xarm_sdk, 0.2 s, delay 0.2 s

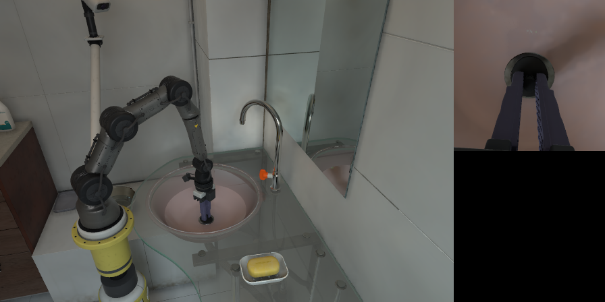R 324 158 700, -1 0 -100, 76 64 -1, 13. Camera 231 -749 1516, 17 85 -50, 98 -21 -2
arm.set_servo_cartesian([323.8, 158.3, 699.6, -179.7, 0.0, 130.1])
arm.set_gripper_position(139)

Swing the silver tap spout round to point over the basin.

arm.set_servo_cartesian([323.9, 158.4, 698.8, -179.7, 0.0, 130.1])
arm.set_gripper_position(320)
